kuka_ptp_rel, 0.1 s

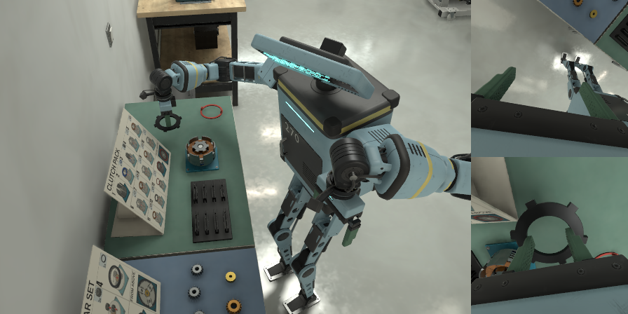R joints 46 64 -26 92 69 -104 26, 424 -505 122, 0 -1 -100, -22 -98 1, 54. L joints 19 125 17 110 133 -101 26, 275 407 446, 0 0 -100, 0 -100 0, 110. Torso joints 514. Base. Camera 704 799 1217, -29 -64 -71, -90 43 -1

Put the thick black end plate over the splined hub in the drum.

R: PTP_REL {A1 -1.35, A2 1.01, A3 0.19, A4 4.29, A5 1.40, A6 0.01, A7 2.55}
R: GRIP(62.6)
L: PTP_REL {A1 -0.15, A2 0.00, A3 -0.02, A4 0.02, A5 -0.03, A6 0.07, A7 0.00}
